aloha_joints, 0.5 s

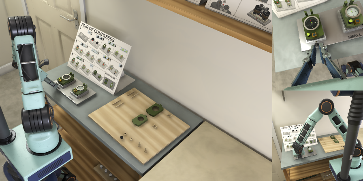R joints -60 31 13 119 -68 40 127, 312 403 49, 53 1 -85, 3 -100 0, 13. Torso joints 352. Base. Camera -271 -859 1147, 53 54 -65, 72 -69 2
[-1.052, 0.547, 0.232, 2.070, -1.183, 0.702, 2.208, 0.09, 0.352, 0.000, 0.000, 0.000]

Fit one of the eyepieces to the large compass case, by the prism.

[-1.030, 0.547, 0.231, 2.064, -1.178, 0.689, 2.173, 0.05, 0.352, 0.000, 0.000, 0.000]
